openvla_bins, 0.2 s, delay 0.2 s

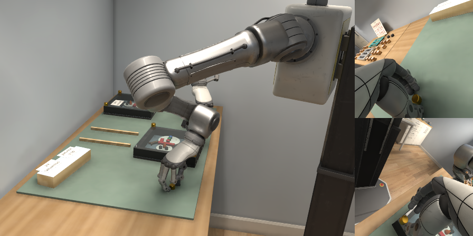R 109 19 1501, -6 93 35, 21 35 -91, 27, tips 15 29 134, 26 72 135, 7 72 135, -11 44 71. L -16 210 1183, -6 93 35, 75 -19 64, 29, tips 15 -28 135, 26 -73 136, 7 -74 136, -11 -43 71. Base. Camera 635, 6 -93 -35

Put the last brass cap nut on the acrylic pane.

128 128 128 128 128 128 68 128 128 128 128 128 128 128 128 128 128 128 128 128 128 128 128 128 128 48 129 125 128 128 132 128 128 131 128 128 128 128 128 128 128
